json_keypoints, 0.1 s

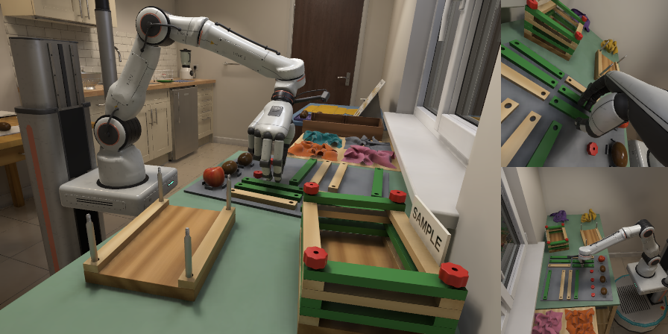R 606 -97 58, 0 0 -100, -20 -98 0, 29, tips 21 41 176, 34 92 178, 9 92 178, -14 57 94, -30 56 85. Base. Camera 689 -908 347, -18 93 -32, 98 20 4
{"arm": {"points": [606.3, -97.6, 178.1, 611.4, -73.0, 58.2, 601.4, -121.2, 58.0], "thumb": [20.9, 41.1, 176.3], "index": [34.1, 91.6, 177.7], "middle": [8.6, 91.8, 178.1], "ring": [-14.0, 56.8, 93.8], "little": [-30.5, 55.7, 84.5]}, "base": [0.0, 0.0, 0.000]}

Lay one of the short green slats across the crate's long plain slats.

{"arm": {"points": [605.9, -97.6, 173.2, 610.9, -73.1, 53.3, 601.0, -121.2, 53.1], "thumb": [20.8, 41.3, 176.3], "index": [34.1, 91.7, 177.7], "middle": [8.5, 91.4, 178.1], "ring": [-14.1, 57.2, 93.4], "little": [-29.7, 55.8, 84.1]}, "base": [0.0, -0.2, 0.000]}
